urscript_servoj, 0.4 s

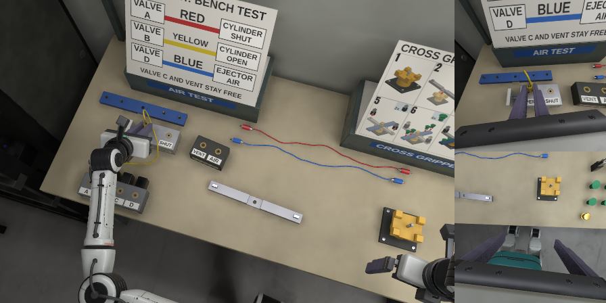R joints 128 23 -85 107 -50 97 -91, 301 -45 1118, 0 0 -100, 0 -100 0, 128. L joints 106 99 -102 76 100 -52 -16, 463 712 957, 68 10 -73, 19 -98 4, 14. Torso joints 320. Base. Camera 130 309 2024, 31 13 -94, 39 -92 1
servoj([2.2379, 0.3946, -1.4838, 1.8731, -0.8761, 1.6906, -1.5914]) # right
rq_move(0) # right
servoj([1.8417, 1.7350, -1.7748, 1.3253, 1.7419, -0.9005, -0.2774]) # left
rq_move(227) # left
set_torso([0.320])
set_base([0.000, 0.000, 0.0000])

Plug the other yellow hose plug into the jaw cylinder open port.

servoj([2.2375, 0.3937, -1.4844, 1.8716, -0.8759, 1.6912, -1.5920]) # right
servoj([1.8130, 1.7181, -1.8280, 1.2986, 1.7713, -0.8038, -0.3304]) # left
rq_move(255) # left
set_base([0.000, 0.000, 0.0002])
